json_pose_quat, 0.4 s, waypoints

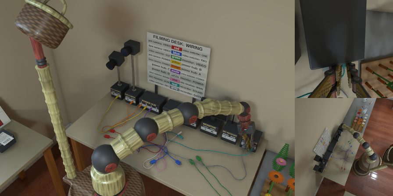R 743 -519 915, -4 -37 -93, 1 -93 37, 11. Base. Camera -596 -626 2271, 66 41 -63, 52 -85 -1
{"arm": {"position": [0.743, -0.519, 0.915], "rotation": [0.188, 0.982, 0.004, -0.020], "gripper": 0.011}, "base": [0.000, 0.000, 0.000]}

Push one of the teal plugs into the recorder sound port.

{"arm": {"position": [0.744, -0.520, 0.915], "rotation": [0.190, 0.982, 0.000, -0.022], "gripper": 0.026}}
